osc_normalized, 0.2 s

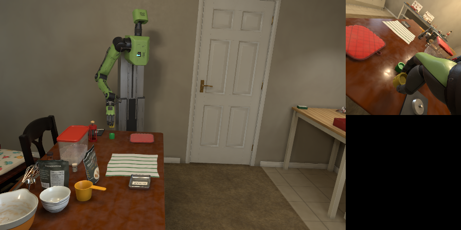R 318 -304 91, 0 0 -100, 96 -29 0, 33, tips 14 20 124, 21 69 125, 4 68 126, -12 63 122. Base. Camera 2306 -872 773, -84 47 -28, 47 88 6

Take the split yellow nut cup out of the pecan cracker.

[0.061, 0.123, -0.103, -0.004, 0.001, 0.061, 0.62, 0.000, 0.000, 0.000, 0.000, 0.000, 0.000, 0.000, 0.000, 0.000, 0.000, 0.000, 0.000, 0.000, 0.000, 0.000]
